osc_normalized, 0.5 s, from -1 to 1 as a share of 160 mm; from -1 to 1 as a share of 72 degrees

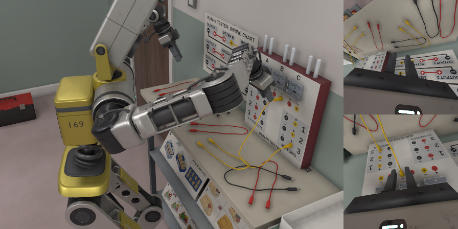R 563 13 236, 54 19 -82, -33 94 0, 23. L 312 387 244, 44 -15 -88, 31 95 0, 23. Base. Camera 111 -972 798, 10 85 -52, 99 -13 -1

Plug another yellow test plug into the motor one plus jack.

[-0.592, 0.052, -0.226, -0.005, -0.003, 0.428, 0.58, 0.000, 0.000, 0.000, 0.000, 0.000, 0.000, 0.59, 0.000, 0.000, 0.000]
